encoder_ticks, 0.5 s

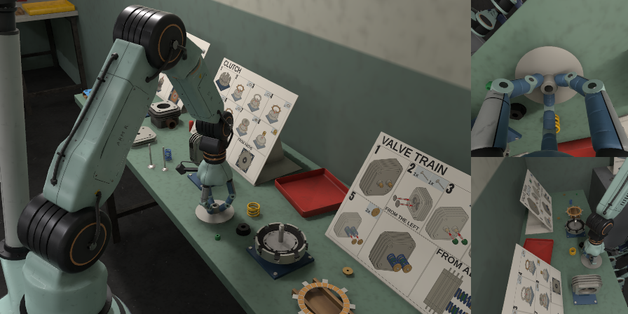R joints -26 25 113 -7 35 5, 379 195 26, -2 -1 -100, 90 43 -3, 19, tips 0 -18 146, 15 8 145, -16 9 145. Torso joints 251. Base. Camera -111 -691 769, 46 73 -50, 85 -53 1
1755,2336,3334,1973,2447,2110,19,0,-18,146,15,8,145,-16,9,145,251,0,0,2048

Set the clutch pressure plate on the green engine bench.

1756,2343,3339,1972,2434,2110,29,0,-25,146,19,11,146,-21,11,146,251,0,0,2048
